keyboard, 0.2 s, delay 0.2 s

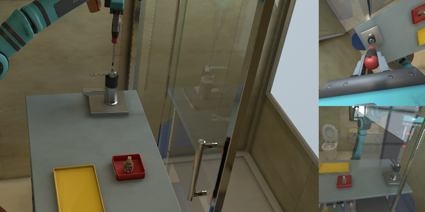R -65 893 1727, 0 100 0, 3 0 -100, 31. Base. Camera 2104, 6 58 81, 99 -11 0

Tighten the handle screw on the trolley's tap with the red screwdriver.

> a1 s1 x9
